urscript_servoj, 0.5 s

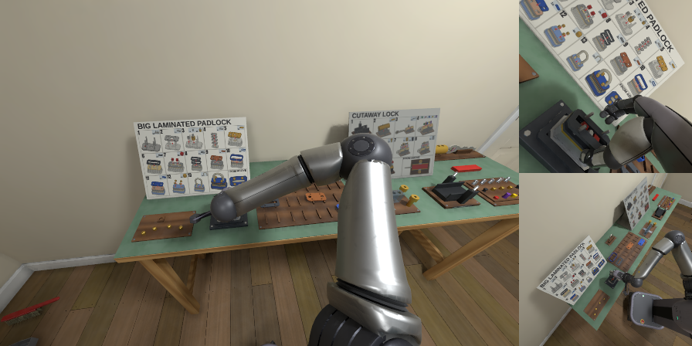R joints 131 44 41 124 -126 -70 112, 508 -163 67, 17 -8 -98, 88 -43 19, 51, tips 13 8 105, 20 71 105, 5 71 106, -8 34 55. Torso joints 710. Base. Head -32 40. Camera 123 -47 543, 65 -41 -64, -53 -85 0
servoj([2.2927, 0.7603, 0.7150, 2.1652, -2.1921, -1.2213, 1.9615])
rq_move(95)
set_thumb([0.013, 0.008, 0.105])
set_index([0.020, 0.071, 0.105])
set_middle([0.005, 0.071, 0.106])
set_ring([-0.008, 0.034, 0.055])
set_torso([0.710])
set_base([0.000, 0.000, 0.0000])
set_head([-0.5592, 0.6966])

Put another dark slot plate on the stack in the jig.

servoj([2.2696, 0.7631, 0.6964, 2.1716, -2.2313, -1.2145, 1.9899])
set_thumb([0.013, 0.007, 0.105])
set_ring([-0.008, 0.034, 0.056])
set_base([0.000, 0.000, 0.0001])
set_head([-0.5564, 0.6966])
